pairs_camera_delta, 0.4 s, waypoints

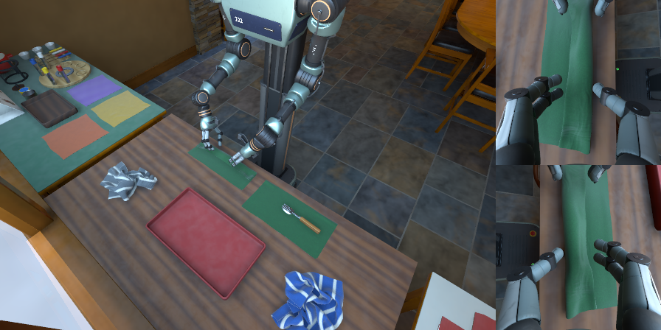R -161 -98 1219, 26 91 31, -59 40 -70, 46, tips 0 -32 145, 12 31 147, -12 31 147. L -50 -27 1164, -54 37 76, 61 -45 65, 45, tips 0 31 145, 12 -32 146, -12 -31 146. Base. Camera 1724, 0 -62 -78

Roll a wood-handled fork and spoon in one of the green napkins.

R: position x=+1 y=+7 z=+10 rotation rx=+0.7 ry=+0.4 rz=-0.3 grip=-10 thumb thumb_x=+0 thumb_y=+4 thumb_z=+0 index index_x=+0 index_y=-4 index_z=+0 middle middle_x=+0 middle_y=-4 middle_z=+0 | L: position x=+1 y=+9 z=+10 rotation rx=+1.9 ry=+1.1 rz=-1.0 grip=-3 thumb thumb_x=+0 thumb_y=+0 thumb_z=+0 index index_x=+0 index_y=+2 index_z=+0 middle middle_x=+0 middle_y=+2 middle_z=+0
